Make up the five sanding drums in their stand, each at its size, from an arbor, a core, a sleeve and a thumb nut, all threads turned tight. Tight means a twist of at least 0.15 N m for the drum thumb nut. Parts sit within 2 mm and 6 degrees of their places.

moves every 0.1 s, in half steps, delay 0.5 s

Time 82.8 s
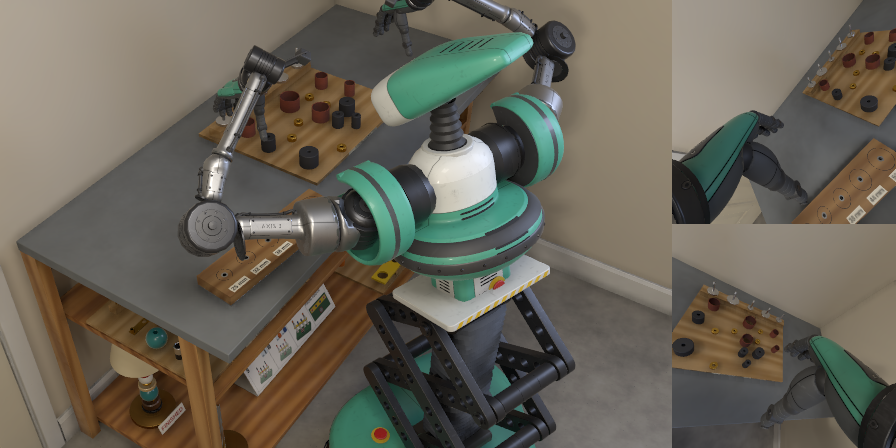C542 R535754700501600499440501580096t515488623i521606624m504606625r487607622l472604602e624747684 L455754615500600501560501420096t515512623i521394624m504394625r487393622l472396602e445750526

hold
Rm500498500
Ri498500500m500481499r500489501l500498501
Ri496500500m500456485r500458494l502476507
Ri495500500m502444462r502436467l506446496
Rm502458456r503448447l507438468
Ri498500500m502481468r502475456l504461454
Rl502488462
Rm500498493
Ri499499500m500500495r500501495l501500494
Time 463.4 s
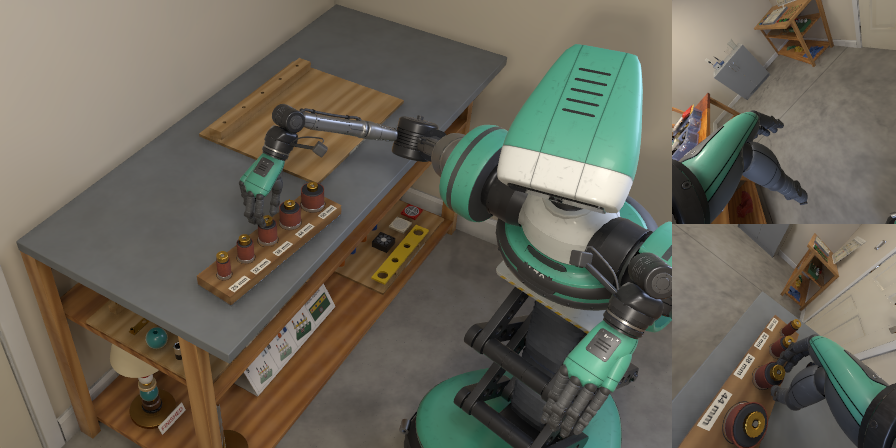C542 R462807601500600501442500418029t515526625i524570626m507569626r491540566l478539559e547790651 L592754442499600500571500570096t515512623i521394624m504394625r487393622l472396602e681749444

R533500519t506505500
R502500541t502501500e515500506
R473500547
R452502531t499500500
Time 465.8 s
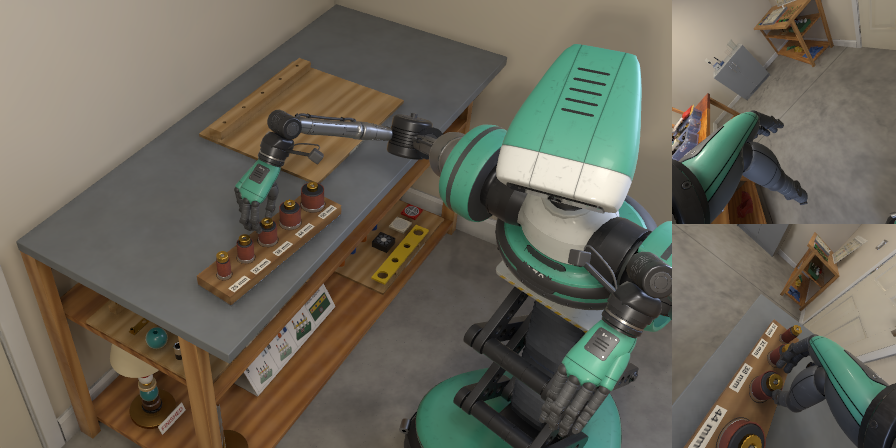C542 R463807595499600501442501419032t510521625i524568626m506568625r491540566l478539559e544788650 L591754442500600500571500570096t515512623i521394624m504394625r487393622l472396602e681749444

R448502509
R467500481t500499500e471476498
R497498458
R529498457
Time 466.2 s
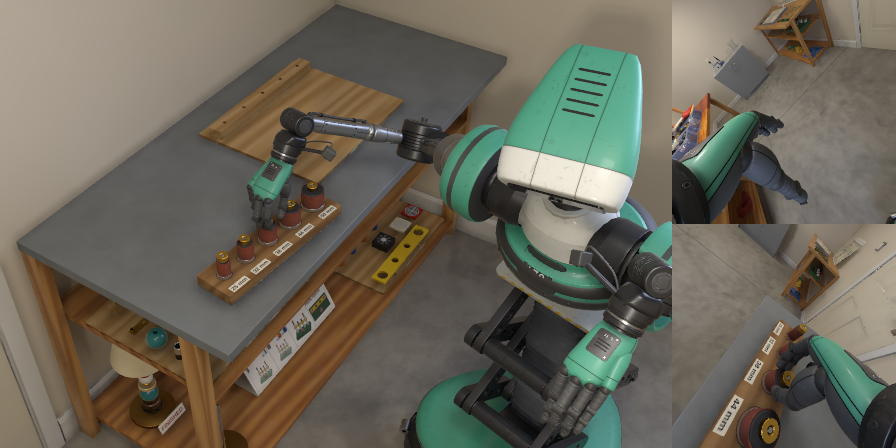C542 R467807599499600501442500418029t515526624i524568626m507572626r491540566l478539559e550791651 L592754442499600500571501570096t515512623i521394624m504394625r487393622l472396602e681749444

R549498471
R550500497t505504500
R533500522t504505499
R500500540t501502500
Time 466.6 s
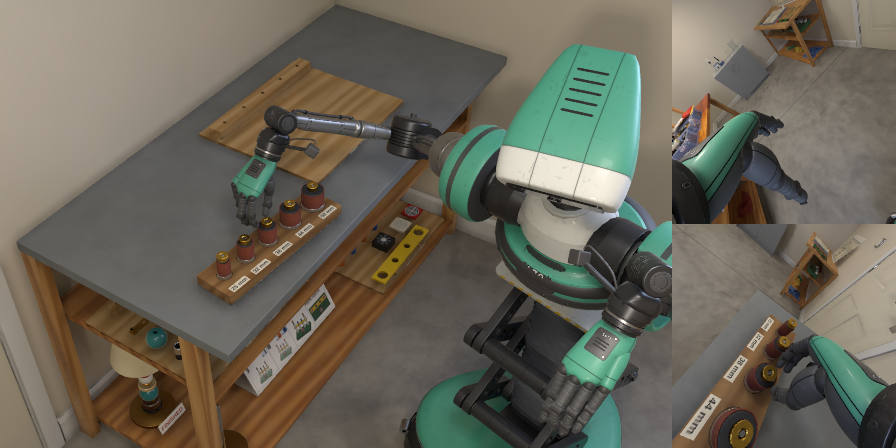C542 R459807599500600501442501419027t515526625i524568626m506568625r491540566l478539559e544788650 L591754442500600500571500570096t515512623i521394624m504394625r487393622l472396602e681750444

R472500544
R453500530
R452502511
R483500490
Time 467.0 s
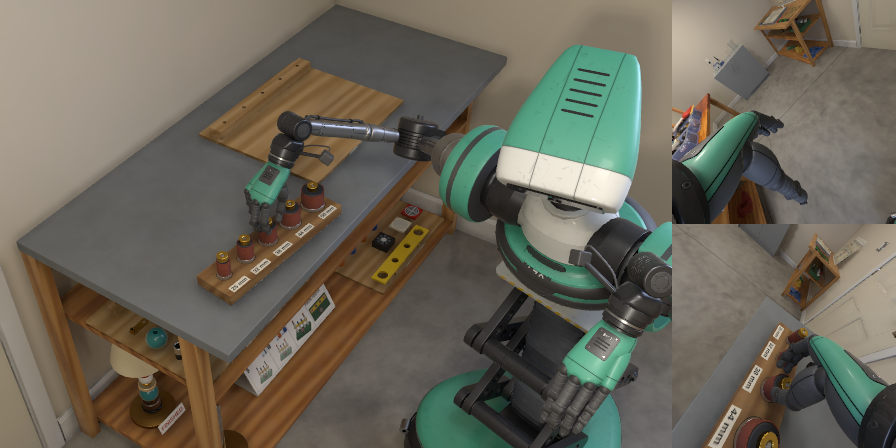C542 R468807595499600501442500419028t515524625i524568626m506568625r491540566l478539559e548790651 L592754442499600500571500570096t515512623i521394624m504394625r487393622l472396602e681750444

R519500474
R527498478
hold
hold
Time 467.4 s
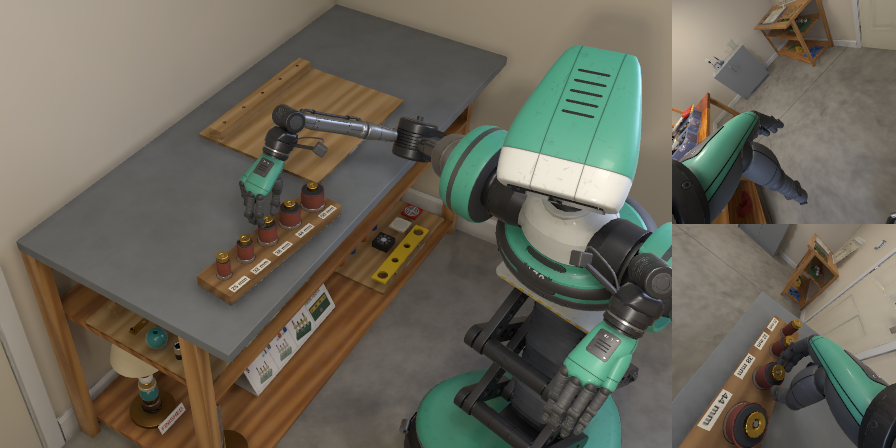C542 R462807601500600501442500418029t516526625i524570626m507569626r491540566l478539559e547790651 L592754442499600500571500570096t515512623i521394624m504394625r487393622l472396602e681750444

hold
hold
hold
hold
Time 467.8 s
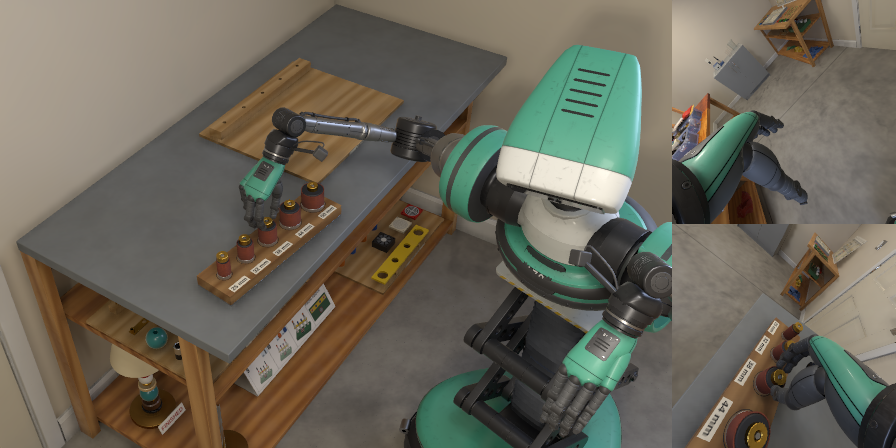C542 R464807598499600501442500419027t516526625i524568626m506568625r491540566l478539559e547790651 L592754442499600500571501570096t515512623i521394624m504394625r487393622l472396602e681750444

R499502502t499506500i500494500m500495500
hold
R500502500501502498500t499506500i500494500m500495500
Rt500501500i500499500m500495500
R500502500500514500500t500503499i500497499m500499500e506494505
R500502500500526500500t501513496i499493498m500496498r500501499l501501499
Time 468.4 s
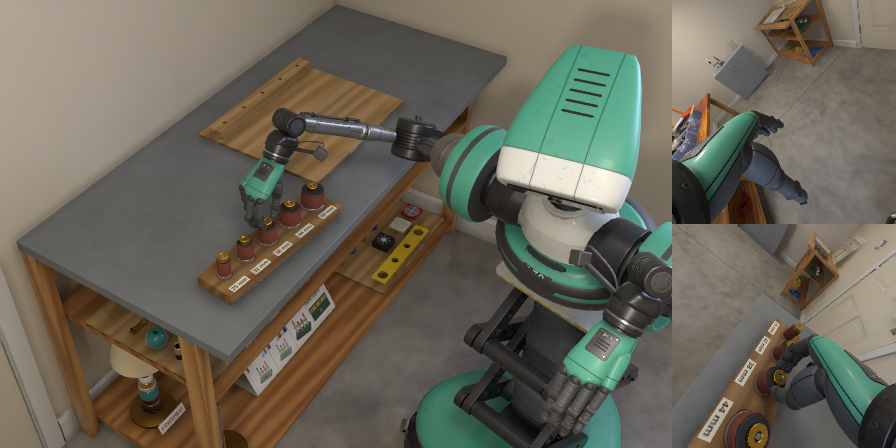C542 R464807598499600501442500419027t516526625i524568626m506568625r491540566l478539559e547790651 L592754442499600500571500570096t515512623i521394624m504394625r487393622l472396602e681750444

R502502501500536500500t502523492i498489496m499492496r500500497l501501497
R502502501500538500500t504529489i498486495m499488494
R499500502502538501500r499500497
R499500502502538501500t505526490r499500497l500500498
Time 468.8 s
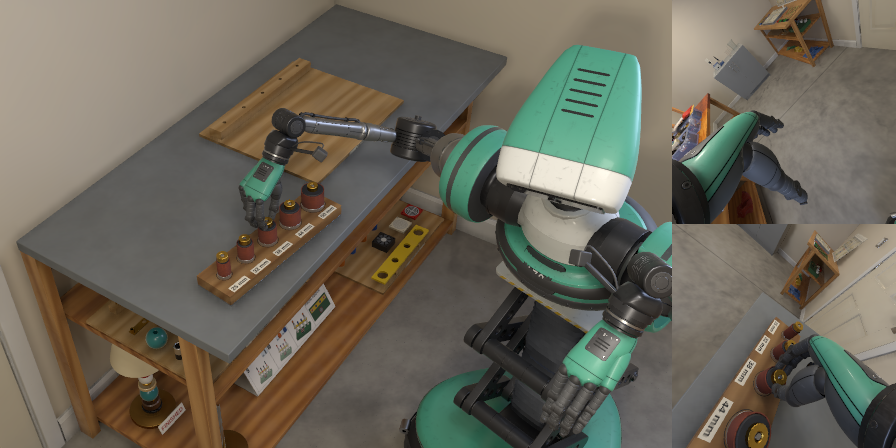C542 R464807598500600501441501419019t515529625i524564626m506563626r491540566l478539559e546790651 L592754442499600500571501570096t515512623i521394624m504394625r487393622l472396602e681750444

R500500500500538500500i497486495r500500497l500500498
R500500500500536500500t505524491i496487496m500490496r500500497l500500498
R500502500500532500500t507527490m500488495r500501497l501501498
R499500502500528500500l500501498
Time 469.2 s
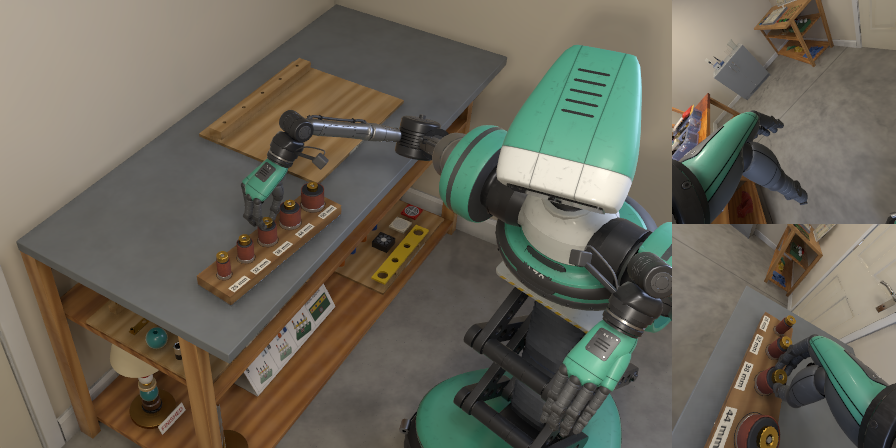C542 R464808598500600501425501434016t514531624i524563626m506562625r491540564l479540557e549790652 L592754442499600500571500570096t515512623i521394624m504394625r487393622l472396602e681750444

R499500502501518498500t510527490r500501497l500501498
R499502502503508500500l500501498
hold
Rt512527489i497487495r500501499l500501499
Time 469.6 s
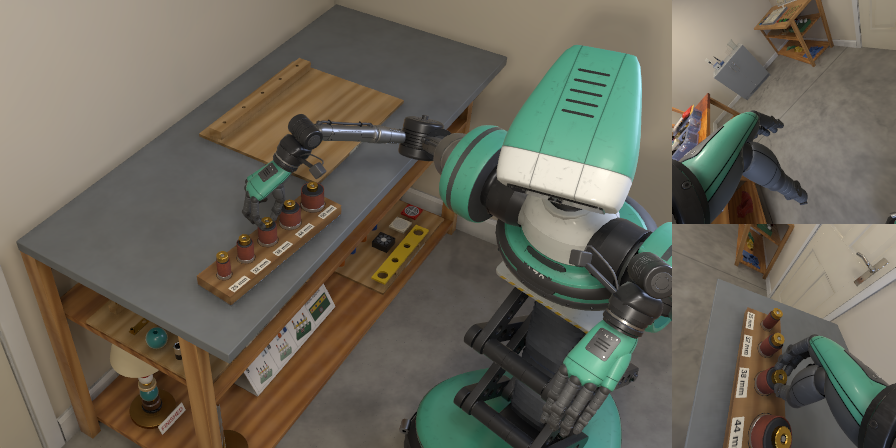C542 R464808598500600501410500456015t512531624i525561625m506562625r490540561l479540555e551790652 L592754442499600500571500570096t515512623i521394624m504394625r487393622l472396602e681750444

hold
hold
Rt512527489r499501499
R502500501500508500500
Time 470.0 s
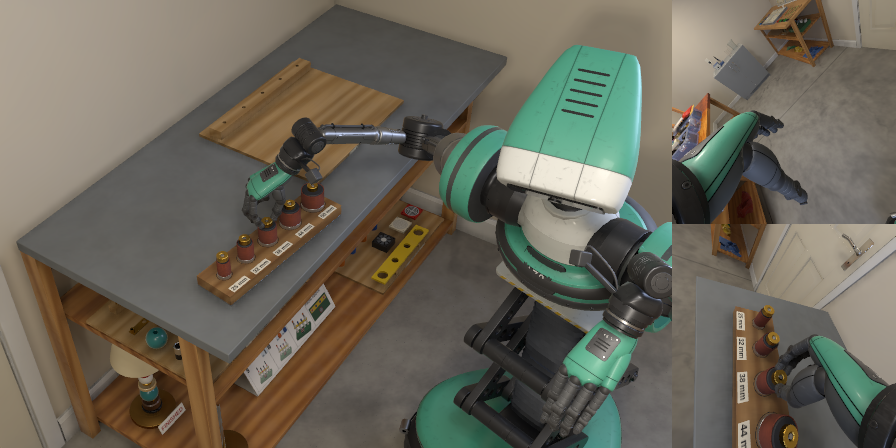C542 R464808598500600501405500468015t510531624i524562625m507562625r490541557l478541552e551790652 L592754442499600500571501570096t515512623i521394624m504394625r487393622l472396602e681750444

R502500501500522500500
R500502500501530498500t513527490m498488494e493490502
R500502500501532498500
R500502500501524498500
hold
Rt515527489i497486495r500501500
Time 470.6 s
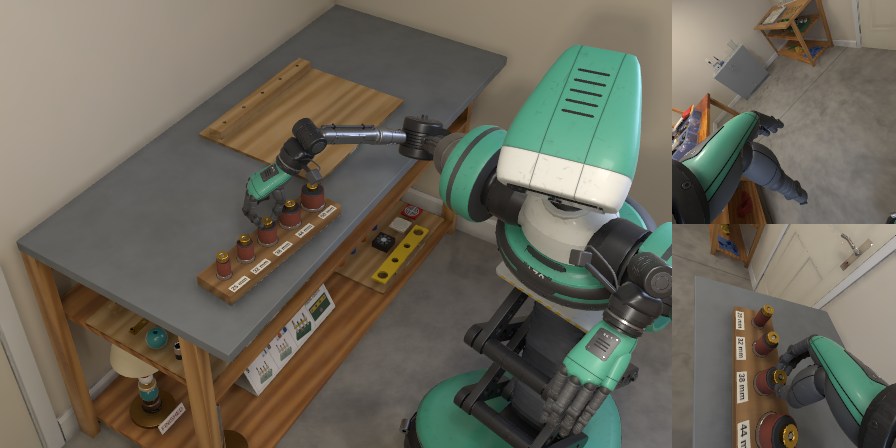C542 R464808598499600502405500470015t511532624i524562625m507562625r490542556l478542551e551790652 L592754442499600500571500570096t515512623i521394624m504394625r487393622l472396602e681750444

R500500500500502500500
hold
Rt516527489i497485495m500490496
hold
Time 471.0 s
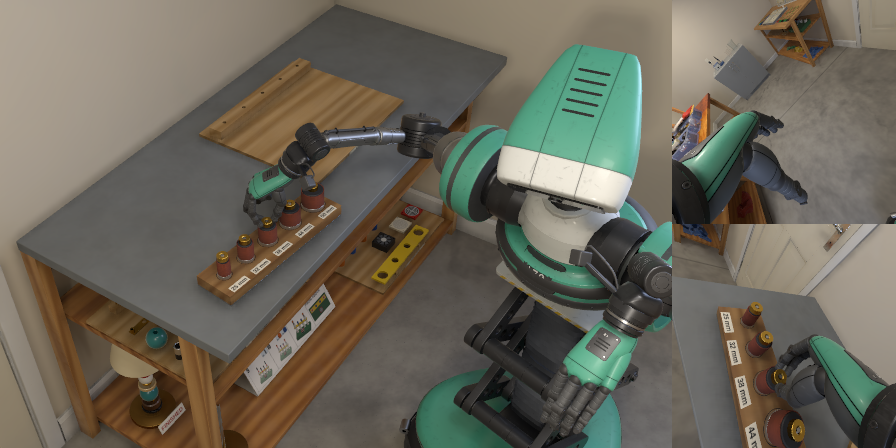C542 R464808598500600502401500489014t511532624i524562625m505561624r489542556l478542551e550789652 L592754442499600500571501570096t515512623i521394624m504394625r487393622l472396602e681750444

hold
R500502500501512498500
R500502500501522498500
R501502498500524500500
R501502498500520500500t517527489
R501502498501514498500
hold
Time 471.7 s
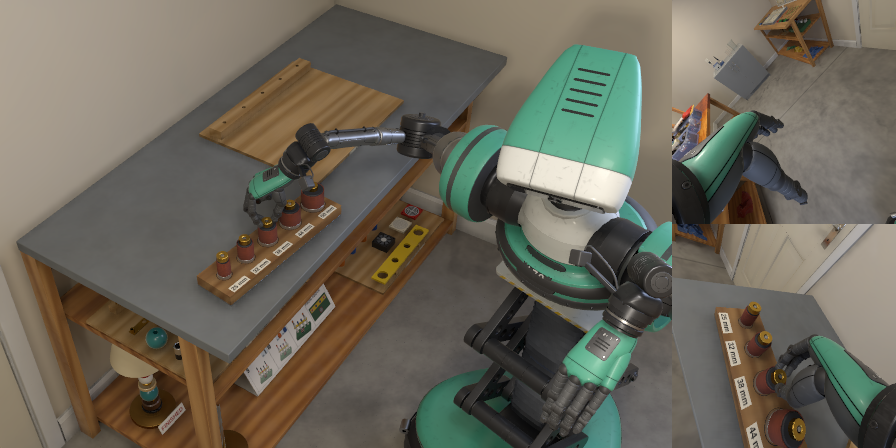C542 R464808598500600502401500490014t511532624i524562625m506561624r490543556l478542551e550789652 L592754442499600500571501570096t515512623i521394624m504394625r487393622l472396602e681750444

hold
hold
hold
R500500497t509514496i498492497m500495498
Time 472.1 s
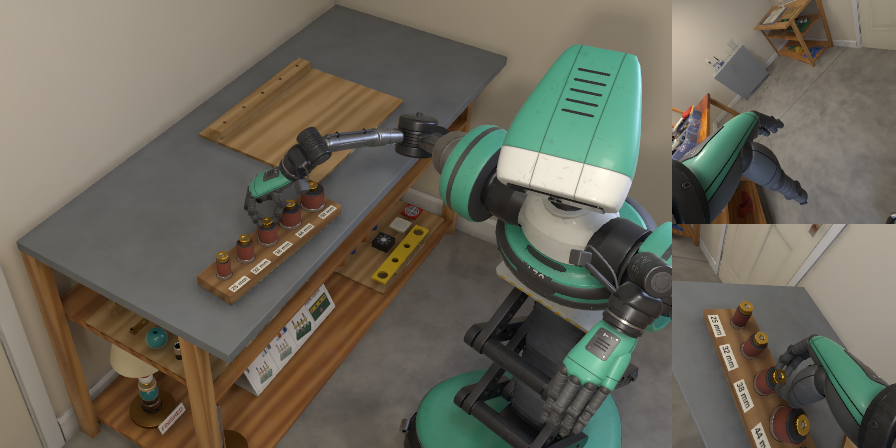C542 R464808598499600501400499503014t511532624i524562625m505561624r490543556l478542551e548788652 L592754442499600500571501570096t515512623i521394624m504394625r487393622l472396602e681750444

R500498497t500501500i500499500m500499500
Rt500499500i500501500m500501500
Rt501498500i500502500m500502500
Rt502498500i500503500m500502500
R501498498t502498500i500503500m500502500
Rt503495500i499504500m500505500r500498503l501498502
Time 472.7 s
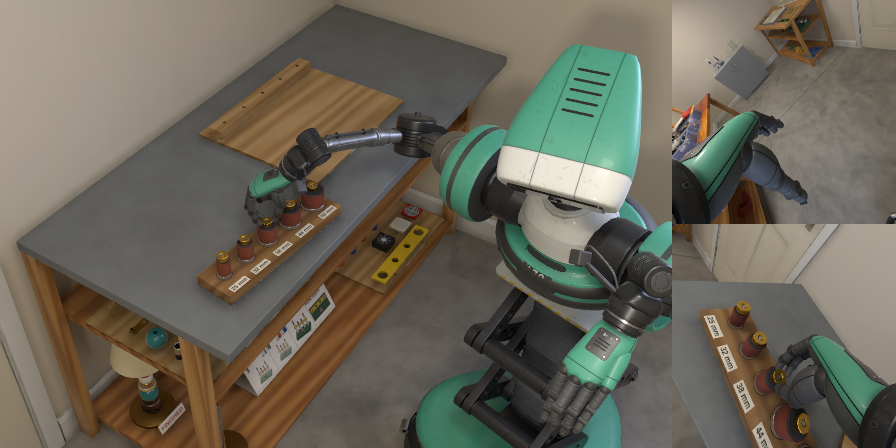C542 R464808598500600502400500506015t510532624i525562625m505561624r490543556l478542551e547788652 L592754442499600500571501570096t515512623i521394624m504394625r487393622l472396602e681750444

Rt504497500i499502500m501506500r500497504l500499503
Rm501504500r500498507l501498505
Rm501501500l500499504
Rt501500500r500500504
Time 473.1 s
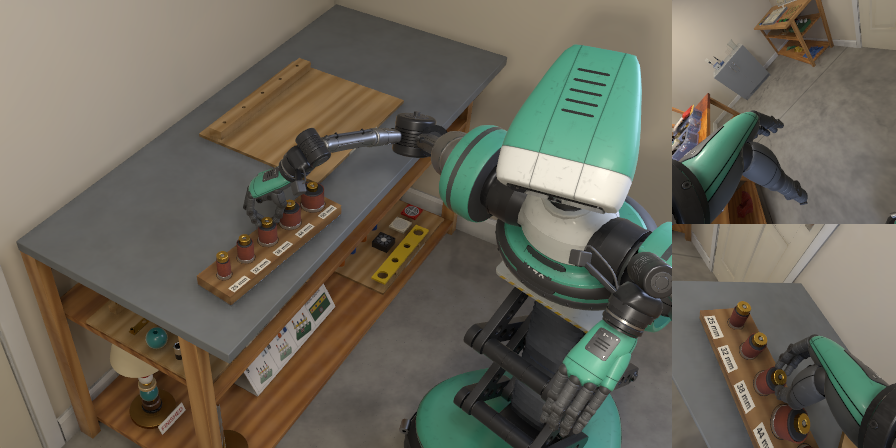C542 R464807598500600502400500506020t510529624i525565625m505563625r490543556l478542551e547788652 L592754442499600500571501570096t515512623i521394624m504394625r487393622l472396602e681750444

Rl500500502
Rt501503500i500497500m500498500r500500503l501499503
R500500500t501505500i500494500m500496500
R500502500499498502500
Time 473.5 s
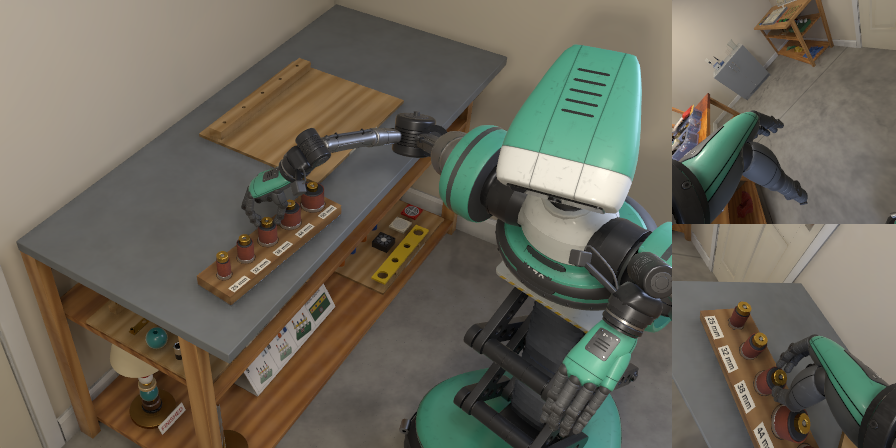C542 R464807598501600502400500507028t514526624i524568626m506569625r490540562l478540555e547787652 L592754442499600500571500570096t515512623i521394624m504394625r487393622l472396602e681750444

R500502500499490502500t500504500i500494500m500496500
R500502500499480502500t500499500i500499499m500496500e512500504
R500500500500476500500m500496500
R500500500500476500500t500503499i499497499m499500500
R500500500500478500500t501508498i499494499m500500499r500500498l500501499
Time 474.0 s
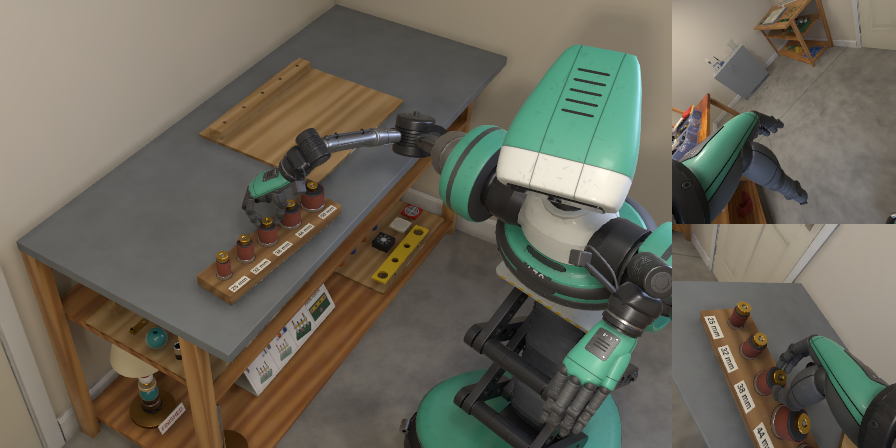C542 R464807598501600502400500507023t515528624i524565626m506567625r490540566l479539559e547787652 L592754442499600500571500570096t515512623i521394624m504394625r487393622l472396602e681750444

R502500501500480500500t501510498i499493499m500498499r500500497l501500497
R502498501500488500500m500497499
Rt500508498r500500497l501500497
R500500500r500500497l501500497
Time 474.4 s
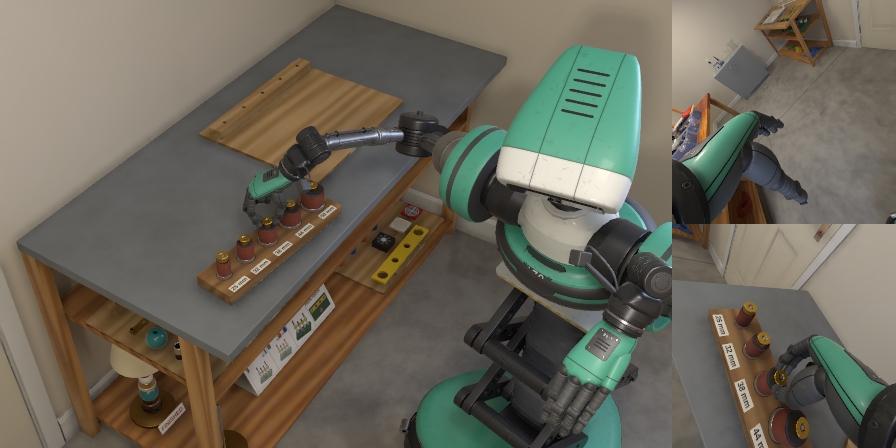C542 R464808598500600502400500495020t515528625i524563625m506563625r490540566l479539560e549788652 L592754442500600500571500570096t515512623i521394624m504394625r487393622l472396602e681750443

hold
Rr500500497l500500498
Rt501509498l500500498
Rt501507499i499495499
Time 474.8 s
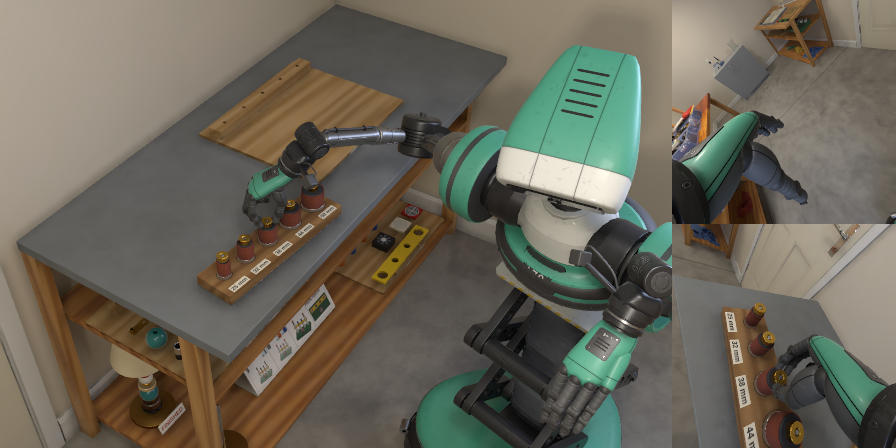C542 R464808598499600502402500482018t515530624i524562626m506563625r490540564l479539557e550789652 L592754442499600500571501570096t515512623i521394624m504394625r487393622l472396602e681750443

Rt500502500i500498500m500499500r500500501l501500500
R500498500t500499500i500501500m500501500l501500501
Rt500499500i500502500m500502500
Rt500498500i500502500m500502500l500500501
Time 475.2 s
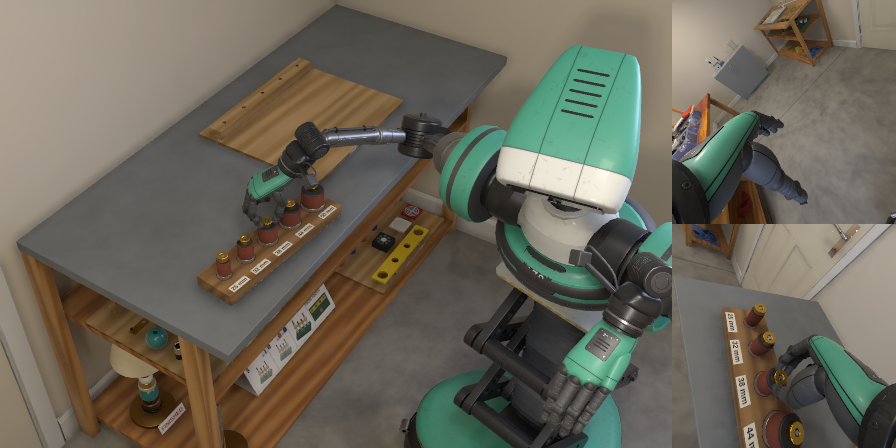C542 R464808598499600502402500482018t515529624i524562626m506563625r490540560l479539554e550789652 L592754442499600500571500570096t515512623i521394624m504394625r487393622l472396602e681750443

R500498500t500498500i500503500m500503500
R500494500t500494500i500507500m500506500r500500501l500500501
R500478500t500489500i500512499m500511500r500500502l500500502
R502458501t500485499i499516499m500515500r500501503l500500503
R504436501t500487499i499514499m500514500r500501503
R508424499t500492500r500500502
R520418497i500504500r500500502l500500502
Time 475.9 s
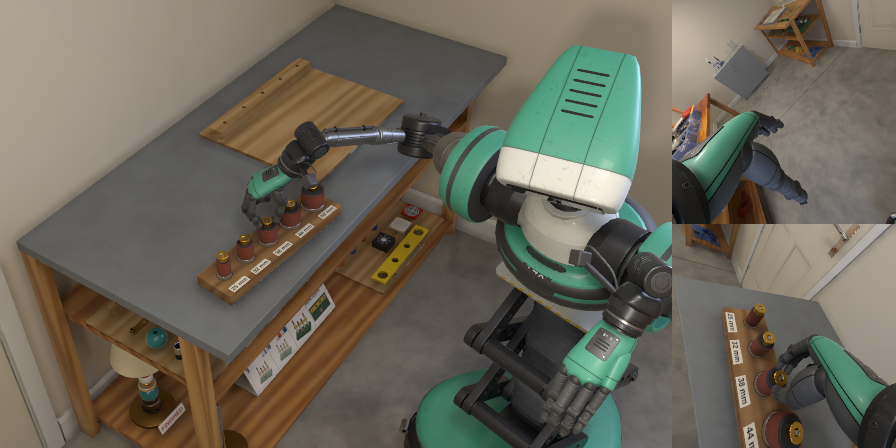C542 R464807598499600502402500482024t515526625i524565626m506566625r490540561l479539555e550789652 L592754442499600500571500570096t515512623i521394624m504394625r487393622l472396602e681750443

R532418497e476484495
R548420496e484484498
R558424496498500499500e484486495
R561430495e484486498
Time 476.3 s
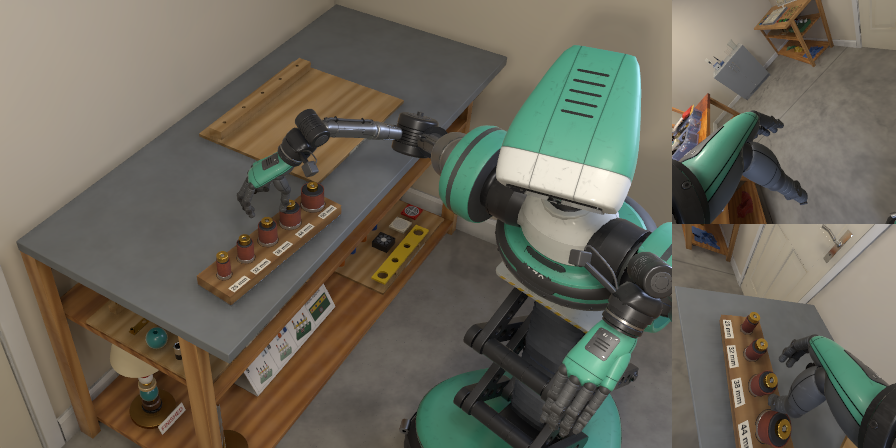C542 R465798598499600502402500482055t514512624i524582625m506582625r490541564l479539558e547788652 L592754442499600500571500570096t515512623i521394624m504394625r487393622l472396602e681750443

R556436495
R545450496e487480500
R532462497e493478502
R517480500e498484503
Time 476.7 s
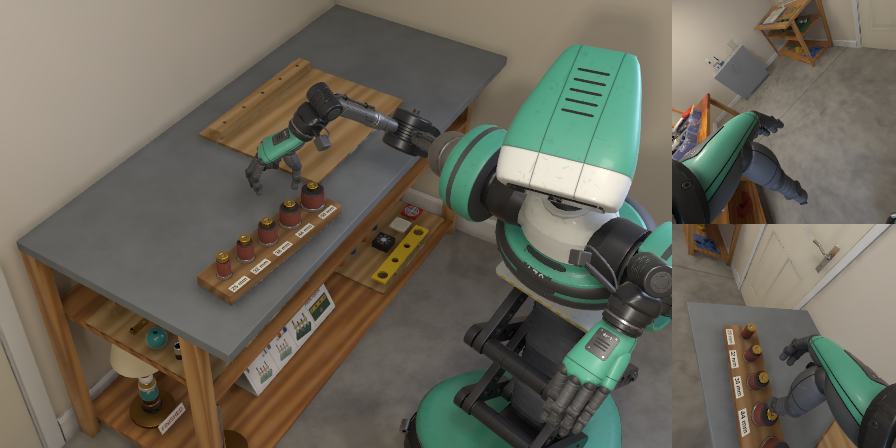C542 R472781597499600502402499482060t514509625i524584625m506584625r490541566l478539559e543785651 L591754442499600500571500570096t515512623i521394624m504394625r487393622l472396602e681749444

hold
R500500500
hold
hold
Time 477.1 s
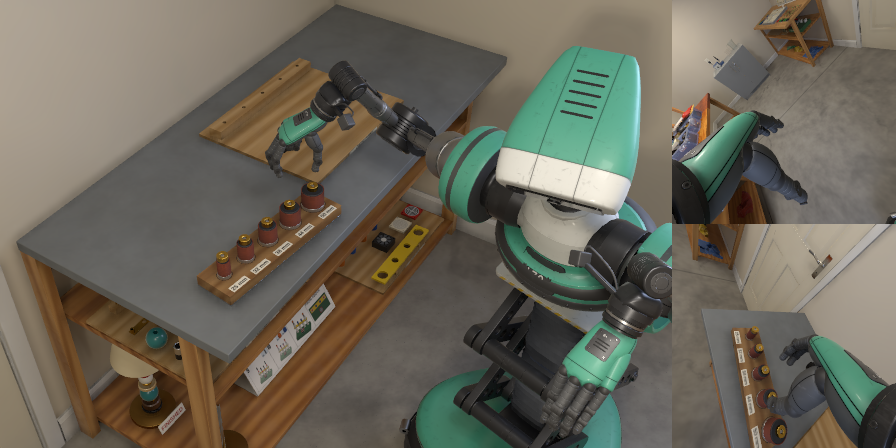C542 R483769596499600501402499482060t514509625i524584625m506584625r490541566l478539559e540782650 L591754442499600500571500570096t515512623i521394624m504394625r487393622l472396602e681750443

hold
hold
hold
hold
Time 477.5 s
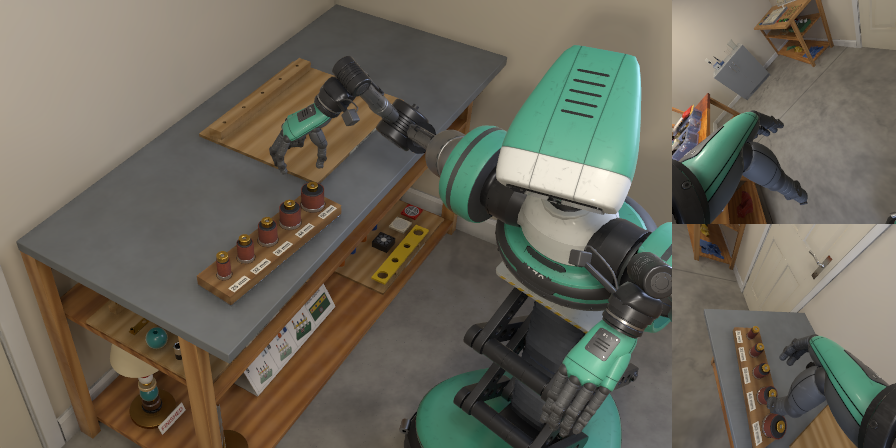C542 R484768596500600501402500482060t514509625i524584625m506584625r490541566l478539559e539780651 L591754442500600500571500570096t515512623i521394624m504394625r487393622l472396602e681750444

hold
hold
hold
hold
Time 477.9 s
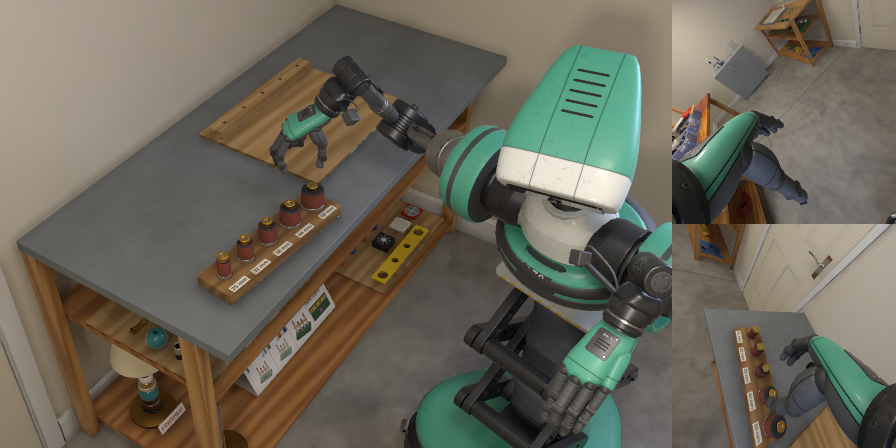C542 R484768596500600501402500482060t514509625i524584625m506584625r490541566l478539559e539780651 L592754442499600500571501570096t515512623i521394624m504394625r487393622l472396602e681750443

hold
hold
hold
hold
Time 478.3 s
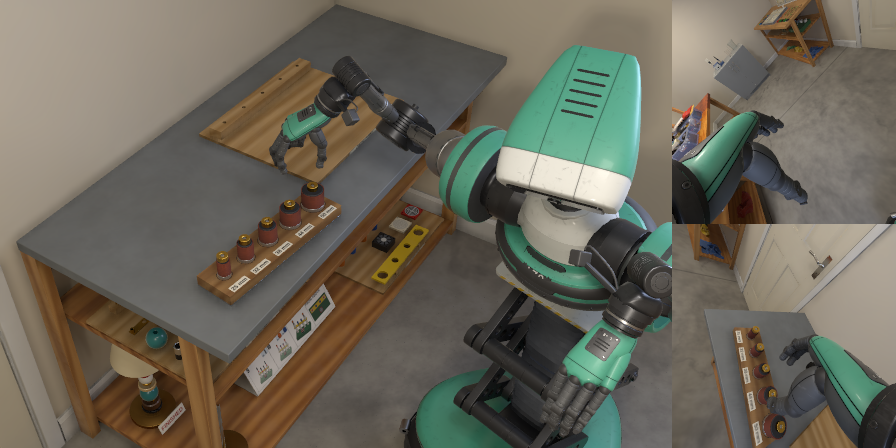C542 R484768596500600501402500482060t514509625i524584625m506584625r490541566l478539559e539780651 L592754442499600500571500570096t515512623i521394624m504394625r487393622l472396602e681750443

done
